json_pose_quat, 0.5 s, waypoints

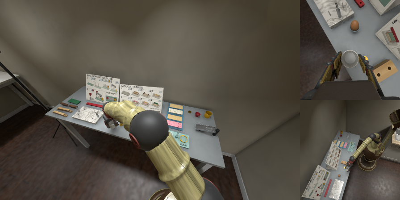R 478 627 95, 20 30 -93, 83 -56 -1, 55. Camera 59 217 805, 73 14 -67, 20 -98 1
{"arm": {"position": [0.478, 0.627, 0.095], "rotation": [0.090, -0.868, -0.461, -0.161], "gripper": 0.055}}

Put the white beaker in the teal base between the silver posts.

{"arm": {"position": [0.407, 0.445, 0.120], "rotation": [0.088, -0.868, -0.462, -0.161], "gripper": 0.053}}
